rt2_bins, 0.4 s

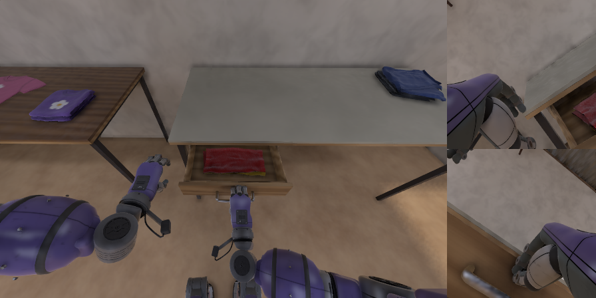R 397 -42 731, 82 0 -57, 57 0 82, 0, tips 14 40 124, 21 49 124, 5 46 123, -12 51 122. L 415 191 833, 57 0 -82, -82 1 -57, 43, tips 15 -18 124, 21 -76 126, 4 -76 125, -13 -76 122. Base. Head 0 52. Camera 173 0 1265, 62 0 -78, 0 -100 0

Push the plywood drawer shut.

0 165 128 127 128 119 126 255 127 127 127 128 128 128 127 128 129 128 128 128 128 128 128 128 128 128 141 128 128 128 128 128 128 128 128 128 128 128 128 128 128 128 128 128
